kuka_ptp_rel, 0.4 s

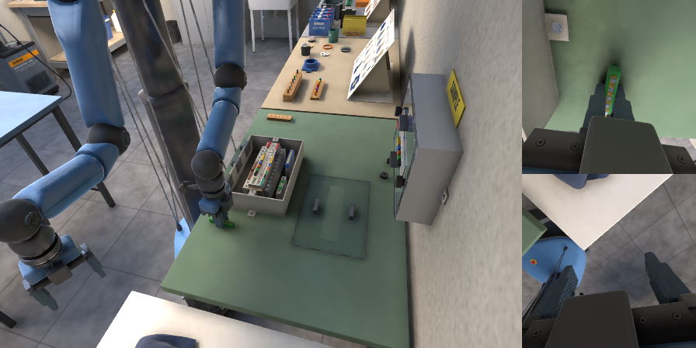R joints 48 11 96 0 -107 -48, 361 -528 132, 0 0 -100, 0 -100 0, 94. L joints -52 19 64 0 -83 76, 362 -151 14, 0 0 -100, 40 -91 0, 14. Torso joints 832. Base. Camera 925 -433 738, -58 47 -67, 68 73 -8

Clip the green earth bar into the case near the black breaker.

R: PTP_REL {A1 0.01, A2 -0.09, A3 0.18, A4 0.01, A5 -0.06, A6 -0.01}
L: PTP_REL {A1 -0.01, A2 -0.98, A3 5.03, A4 -0.01, A5 -4.02, A6 -0.23}
L: GRIP(5.8)
